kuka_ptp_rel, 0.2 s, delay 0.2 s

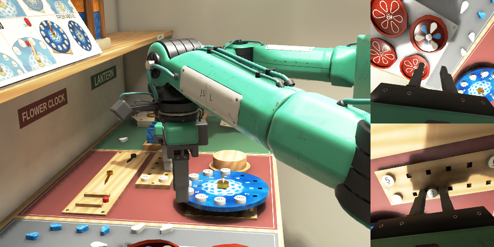R joints 93 22 -95 90 -88 86 -113, 613 -51 25, 0 0 -100, 0 -100 0, 30. L joints 100 66 -86 113 99 -100 -116, 508 352 137, 0 0 -100, 28 -96 0, 36. Torso joints 484. Base. Camera 381 1021 435, 17 -95 -26, -99 -16 -3

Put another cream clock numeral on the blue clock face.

R: PTP_REL {A1 0.07, A2 0.03, A3 0.05, A4 -0.01, A5 0.07, A6 0.08, A7 -0.03}
R: GRIP(0.0)
